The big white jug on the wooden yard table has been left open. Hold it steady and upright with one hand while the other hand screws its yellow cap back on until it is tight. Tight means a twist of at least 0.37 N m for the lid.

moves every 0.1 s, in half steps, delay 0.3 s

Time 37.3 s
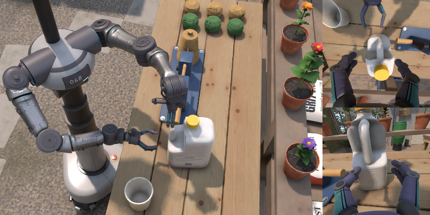C555 R499807422599511492492500400052t500468596i508531597m492531597e405788410 L514768423499600501515500599065t500539597i508462597m492462597e491738472

R518498511t500504500i500497500m500497500 L501500502
R538498522t500506500i500496500m500496500
R549502523i500495500m500495500
R553502518i500495500m500495500
R546502507t500504500i500495500m500495500
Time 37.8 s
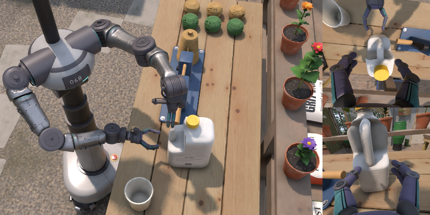C555 R503807424599511493492500400047t500471596i508529597m492529597e409788413 L514768423499600501515500599065t500539597i508462597m492462597e491738472

R535502500t500505500i500495500m500495500
R527502498i500495500m500495500
R518502499t500505500i500495500m500495500
Rt500505500i500495500m500495500
Rt500505500i500494500m500494500
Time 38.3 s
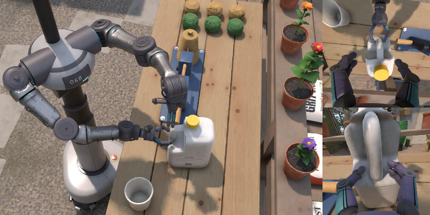C555 R515808426599511493493500400034t500477596i508522597m492522597e419788424 L514768423499600501515500599065t500539597i508462597m492462597e491738472

Rt500506500i500494500m500494500
Rt500506500i500494500m500494500
Rt500501500i500494500m500494500
R500500500i500496499m500499499
Rt500513495i500491497m500491497
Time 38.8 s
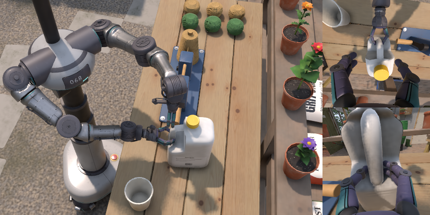C555 R516808426599511493493500400021t500483597i508515597m492515597e420788425 L514768423499600501515500599065t500539597i508462597m492462597e491738472

Rt500524488i500485493m500484493
Rt500530482i500479489m500478489
Rt500528483
Ri500479489m500478489
R496494499t500526484
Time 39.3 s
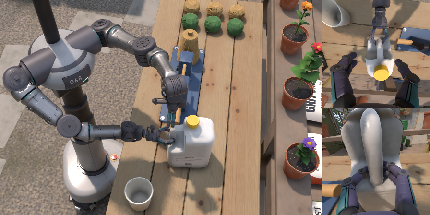C555 R516808426599511493492500400017t500485596i508513597m492514597e421788426 L514768423498600501515500599065t500539597i508462597m492462597e491738472

R496490499
R494486500
R489484499
R483484499
R477486499
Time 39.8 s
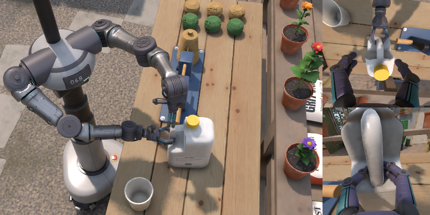C555 R516808426599512492492500400016t500486596i508513597m492514597e420787424 L514768423498600501515500599065t500539597i508462597m492462597e491738472

R466486500499498496500
R458488498
R453488497499498498500
R453490497500496500500
R455490497
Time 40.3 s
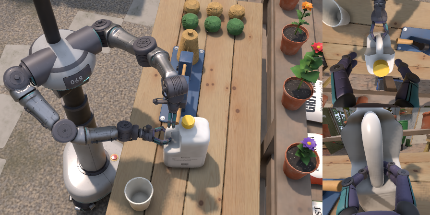C555 R510807426599511493493500400016t500486596i508512597m492513597e415787418 L514768423498600501515500599065t500539597i508462597m492462597e491738472

R458492498501498498500
R462494499
R466498498499498498500
R472500498
R477502499
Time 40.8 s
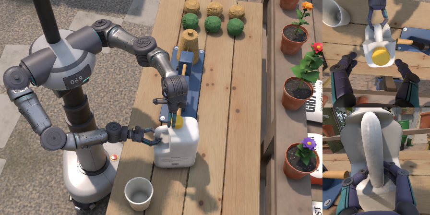C555 R501807425599511496496501400015t500486595i508512597m492513597e407788411 L514768423498600501515500599065t500539597i508462597m492462597e491738472

R480502497
hold
hold
hold
R494500500t500524486i500481491m500480491 L500514508499500498500t500501499i500502500m500502500
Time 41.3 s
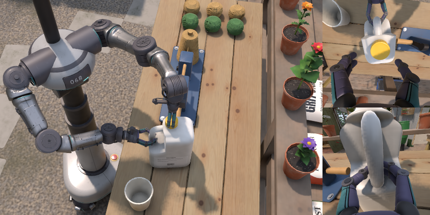C555 R497808425599511496496500400015t500486595i508512596m492513597e404788409 L514768423498600501515500599065t500539597i508462597m492462597e491738472

Rt500521489i500484493m500483493 L501530516499500496500t500498499i500506500m500506500
R496498499t500519491i500486494m500485494 L500538515
Rt500517492i500487494m500486494 L498542507t500496500i500506500m500506500
R496498499t500515493i500488495m500487495 L499536502t500496500i500506500m500506500
Rt500515494i500489496m500488496 L498526501i500506500m500505500
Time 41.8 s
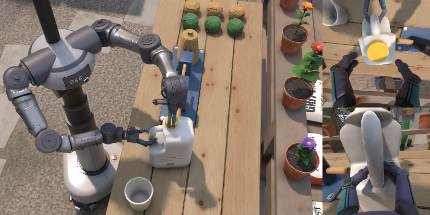C555 R498808425599511496496500400015t500486595i508512597m492513597e404788409 L515773426500600500515500599060t500537596i508466597m492466597e496741477

Rt500514494 L498512501t500497500i500505500m500505500
Ri500490496m500489496 L498502501t500497500i500505500m500505500
Rt500513495 Lt500496500i500505500m500505500
Lt500496500i500501500m500505500
Lt500496500i500499500m500500501
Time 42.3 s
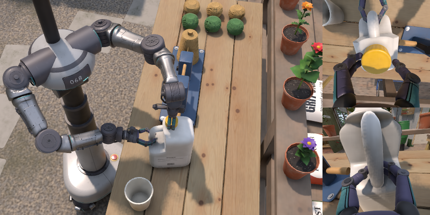C555 R498808425599511496496500400016t500486596i508513597m492514597e404788409 L515780426500600500515500599049t500533596i508473597m492473597e498743479

Ri500491496m500490496 Lt500496500i500499500m500499500
Lt500495500
Lt500495500
L500500500t500498500i500502500m500502500
Lt500494500i500506500m500506500
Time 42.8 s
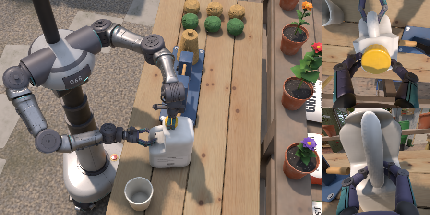C555 R498808425599511496496500400016t500486596i508513597m492514597e404788409 L515780426500600500515500599044t500528596i508472597m492473597e498743479

Lt500489498i500510499m500510499
L498500501500504500500t500487498i500511499m500510499
L500500500500526500500t500486497i500511498m500510498
L499502498499552498500
L499502498499572498500
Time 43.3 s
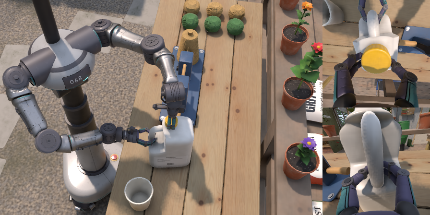C555 R497808425599511496496500400016t500486596i508513596m492513597e404788409 L515780426500600500516500599041t500526596i508473597m492475597e498743479

L502502499500584500500i500510499m500508499
L501502498502596499500
L501502498502606499500
L502502499500610500500t500489498i500513499m500510499
L504502499499610498500i500514498
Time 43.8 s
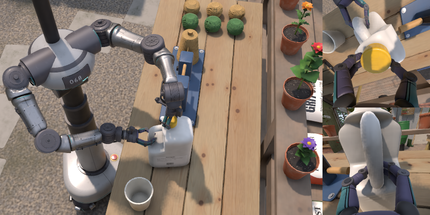C555 R497808425599511496496500400015t500486596i508512596m492513596e404788409 L514780426500600500576500566040t500525596i508472597m492474597e498744478

Ri500494498m500492498 L504502499501610498500t500492499i500516498m500513498
L504502499501606498500i500515498
L504502501501590498500
Ri500492498m500491497 L507502502499568498500
L509502502500538500500i500517498
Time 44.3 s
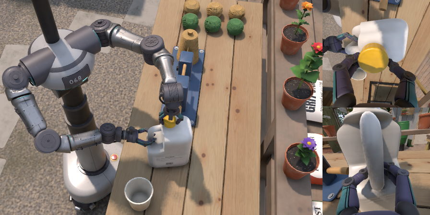C555 R497807425599510496496500400012t500488595i508511596m492512596e404788409 L513780425500600500595500470041t500522596i508469597m492472597e498744478

L509504502500514500500
hold
hold
Ri500493498m500491497 L502504501501526498500
L498504501501556498500
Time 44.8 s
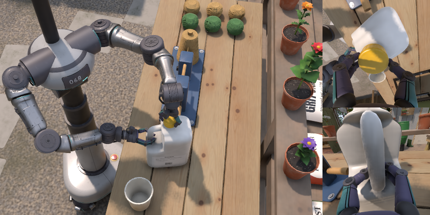C555 R497807425599510496496500400008t500490594i508509596m492510596e404788409 L513780425499600499580500440041t500522596i508470597m492471597e498744478

Rt500508497 L501504502499574498500
Rt500508497 L505504503499584498500e505510503
Rt500507498m500494498 L507506502499596498500
Ri500496499 L507506502499606498500
Ri500495499m500493498 L507506502499610498500
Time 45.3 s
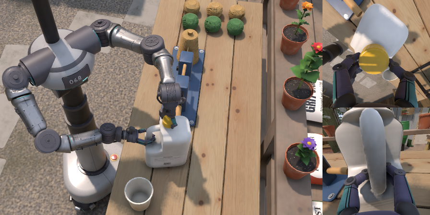C555 R497807425599510496496500400001t500493593i508505595m492507595e404788409 L511780425500600500540500408041t500523596i508470596m492472596e498745479

Rt500506497i500494498m500493497 L509506503501610498500t500490498i500513499m500512499
Rt500507498 L511506501501608498500
L510506499500604500500t500488497i500510499m500509499
Rt500506498m500495498 L509508502500590500500m500507500
Rt500506497i500495498 L509508502502570499500i500507499m500505500
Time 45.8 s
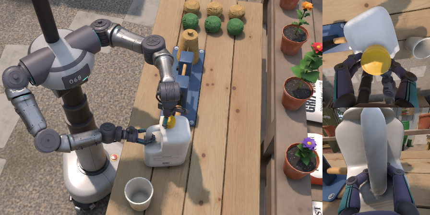C555 R497807425599510496496500400000t500496593i508504595m492504595e404788409 L511780426500600500443500417041t500527596i508474597m492476596e499745479

Rm500495499 L508506500502540499500
Rt500506497
hold
hold
Rt500512493i500490495m500492497 L504506499499512498500t500475494i500511498m500509498
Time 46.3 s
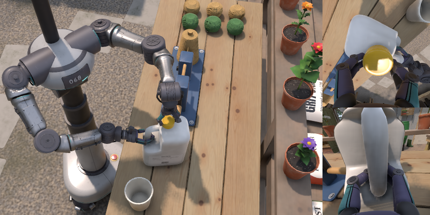C555 R497807425599510496496500400000t500497593i508503595m492502594e404788409 L511780426500600500410500457041t500529595i508476597m492478597e499745479

Rt500518487i500485491m500487493 L500508500499528498500t500467488i500518495m500517495
Rt500519486 L502506499500542500500t500466487i500519495m500518495
Rt500518487m500487493 L506506500502550499500i500520495
Rt500516489i500488493m500488494 L506506500501558498500t500468489
L508506500501562498500
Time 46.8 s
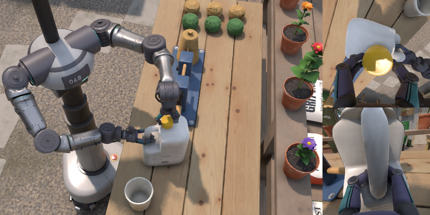C555 R497807425599510496496500400000t500499592i508500593m492500593e404788409 L510780426500600499403499475039t500528595i508476596m492478596e499745480

Ri500489494 L510506499499564498500
Rm500491496 L511506501500562500500
Rt500517488i500491495 L509506502502544499500
L508506500501524498500
Rm500491495
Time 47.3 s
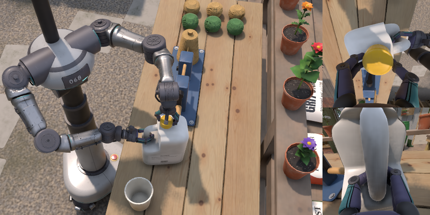C555 R497807426599510496496500400000t500500592i508497592m492498592e404788409 L510780426499600499405500530039t500528595i508477597m492479597e499745480

Rt500518487m500490494
hold
hold
R497498497t500510494i500495497m500495497 L502500501500502500500t500482497i500510498m500508498
R498498499t500499500i500499500m500499500 L500498500500500500500t500499500i500501500m500501500
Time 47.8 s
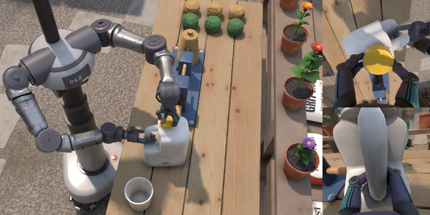C555 R498808425599511496496500400000t500500593i508497593m492498593e404788410 L511780426500600500408500538039t500529595i508477597m492479597e499745480

Ri500501500m500501500 L500498500499500498500t500501500i500499500m500499500
hold
R500500500t500500499i500501499m500501499 Lt500496500i500497500m500498500
Ri500501499 Lt500495500m500498500
R501500502t500495500i500505500m500505500 Lt500497500i500494500m500494500
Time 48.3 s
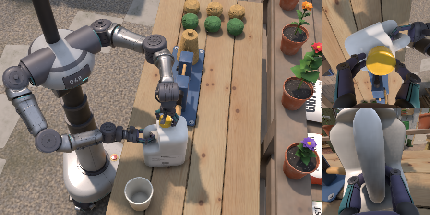C555 R497808425599511496496500400000t500497593i508499594m492500594e404788409 L510780426501600499407501538047t500536595i508477597m492479597e500745481

Rt500489502i500512502m500511502 L502494499t500499501i500490500m500488500
Rt500485503i500516503m500516503 L500476500498496501500t500502501i500488500m500485500
Rt500483503i500518503m500518503 L494460500497490497500t500505502i500487500m500485500
Rt500484501i500517502m500520502 L480464502490470488500t500506501i500489500m500488500e506490515
Rt500485501i500516501m500523501 L464476506482452482500t500506500e515492529
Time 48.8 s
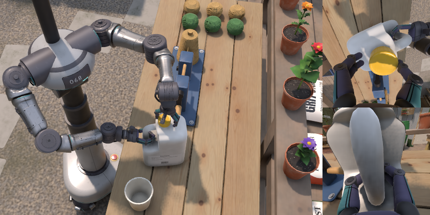C555 R497808425599511496496500400008t500489594i508508595m492507594e404788409 L510778426501600499407501537061t500540595i508468597m492469597e500744481

Rt500486500i500515500m500525499 L457478509479442477500t500502500e511484530
Rt500491500m500522498 L452476508479440473500t500499500e501482512
Ri500506500 L452478506481438470500t500498500e494480500
R496498501i500503500m500499500 L452482506479440471500e485468490
R480496502m500492501 L454498505476440469500e479464485
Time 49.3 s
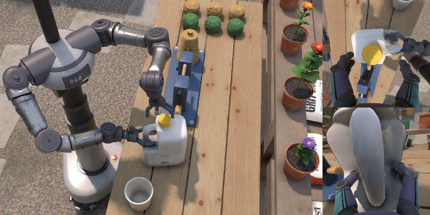C555 R497808425599511496496500400055t500468596i508530597m492538596e404788410 L501770428522597489403522494077t500546596i508457597m492457597e501740486

R459494502m500491502 L457520504472442469500e474468474
R435492498 L463546501468444468500e473484464
R420490497500502500500m500497501 L466570498466446470500e467498451
R414486484500510500500 L470592498465450473500
R413480467501516502500 L476606497463454475500e462544434
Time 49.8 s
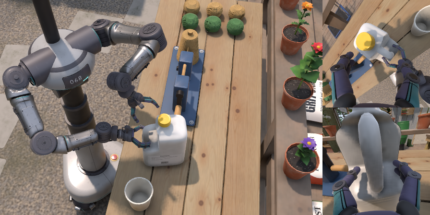C555 R489807426599511496496500400056t500466596i508533597m492535596e397787405 L490773429557582488431539438076t500544596i508457597m492457597e496733480

R421476452501522504500 L482614495463458480500e458556435
R429474442501528504500 L486614494463462482500
R431472437501528502500 L488610495466466485500
R500500500500500500500 L500500500500500500500
hold
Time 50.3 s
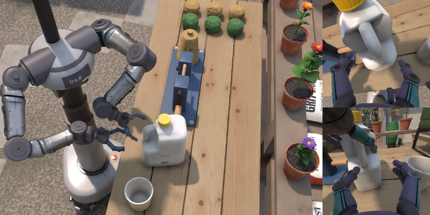C555 R466801415597513479479501402056t500466596i508533597m492533597e377782398 L484802427577563492472523407076t500544596i508457597m492457597e485746464

hold
hold
hold
R498498499
R482492482501508502500
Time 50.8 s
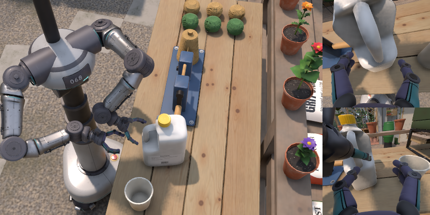C555 R466801415597513479479501402056t500466596i508533597m492533597e377782398 L484802427577563492472523407076t500544596i508457597m492457597e485745464

R463486461501516502500
R448484444501522502500
R439482437501524504500
R436478431501526504500
R436478431501526504500e437470506 L498502501498498501500
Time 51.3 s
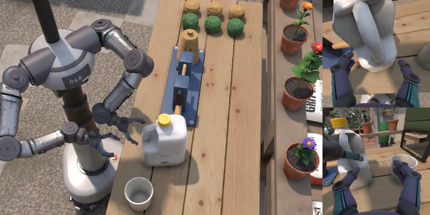C555 R459799407594515470469501405056t500466596i508533597m492533597e370778397 L484802427577563492472523407076t500544596i508457597m492457597e485745464

R438480433501526504500e440472509 L491518497493490498500
R442482438501524504500 L481540493486482496500
R448484444501522504500 L474560489477472494500e457550467
R457486454501518504500 L471574488474468491500e444558466
R469488465501514502500 L477574492478470490500
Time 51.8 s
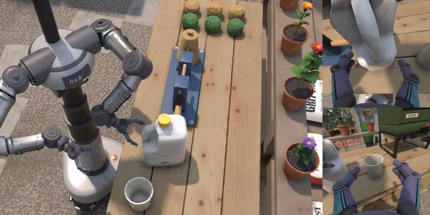C555 R442794389584519448447500415056t500466596i508533597m492533597e354770399 L482806427579561495479518404076t500544596i508457597m492457597e482750461

R478492475501510502500 L485568498483474491500
R488496487 L494554502489482493500
L499536502494490495500
L501518502497494497500e492526502
hold
